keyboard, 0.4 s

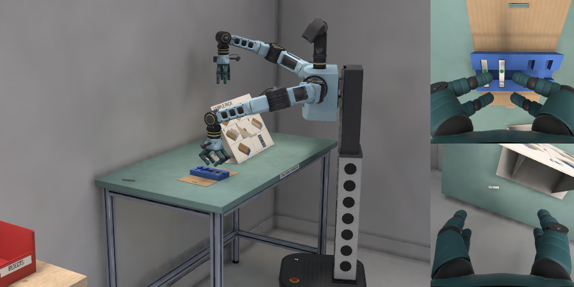R 41 485 3209, 0 100 0, -17 0 -98, 112, tips 19 -66 131, 19 66 131, -19 66 131, -19 -66 131. L -8 777 2579, 0 100 0, -80 0 60, 25, tips 19 21 109, 19 -20 108, -19 -21 109, -19 21 109. Base. Camera 1684, 0 25 97, 100 1 0

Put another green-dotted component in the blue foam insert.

R> d1 f4 q1 thumb 0 3 0 index 0 -3 0 middle 0 -3 0 ring 0 3 0 L> d4 r1 s2
